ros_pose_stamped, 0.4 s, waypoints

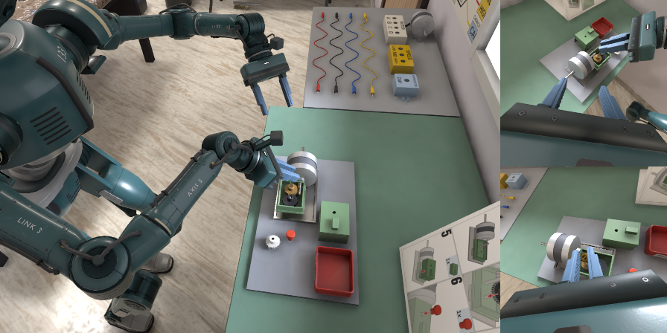R 600 37 881, 66 33 -67, 45 -89 0, 15. L 544 201 943, 41 -59 -70, -82 -57 0, 60. Base. Camera 635 -497 1531, -16 63 -76, 98 18 -5
right_pose: {position: {x: 0.5997, y: 0.0367, z: 0.8814}, orientation: {x: -0.890, y: -0.213, z: -0.393, w: 0.093}}
right_gripper: {position: 0.0146}
left_pose: {position: {x: 0.5440, y: 0.2014, z: 0.9427}, orientation: {x: 0.817, y: -0.425, z: 0.347, w: 0.179}}
left_gripper: {position: 0.0601}
base: {forward: 0.0000, left: 0.0000, turn_left: 0.000}

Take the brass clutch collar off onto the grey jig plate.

right_pose: {position: {x: 0.6089, y: -0.0049, z: 0.8858}, orientation: {x: -0.892, y: -0.203, z: -0.394, w: 0.088}}
right_gripper: {position: 0.0000}
left_pose: {position: {x: 0.5440, y: 0.2014, z: 0.9426}, orientation: {x: 0.817, y: -0.425, z: 0.347, w: 0.179}}
base: {forward: -0.0001, left: 0.0000, turn_left: 0.000}
